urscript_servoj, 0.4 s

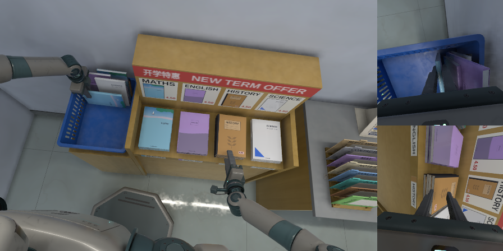R joints 34 78 -95 119 140 41 28, 473 -429 207, 80 11 -59, 59 4 81, 40. L joints 75 33 -120 68 92 -49 -46, 660 322 119, 1 0 -100, 99 11 1, 15. Torso joints 870. Base. Camera 194 -207 1248, 35 -1 -94, 21 -97 9
servoj([0.5892, 1.3665, -1.6606, 2.0796, 2.4469, 0.7238, 0.4877]) # right
rq_move(176) # right
servoj([1.3164, 0.5830, -2.1019, 1.1847, 1.6034, -0.8614, -0.8038]) # left
rq_move(225) # left
set_torso([0.870])
set_base([0.000, 0.000, 0.0000])

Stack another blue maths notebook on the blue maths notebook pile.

servoj([0.4805, 1.2930, -1.6564, 2.2087, 2.3451, 0.9959, 0.5623]) # right
servoj([1.3181, 0.5844, -2.1021, 1.1895, 1.6007, -0.8615, -0.7998]) # left
rq_move(255) # left
set_base([0.000, 0.000, -0.0001])
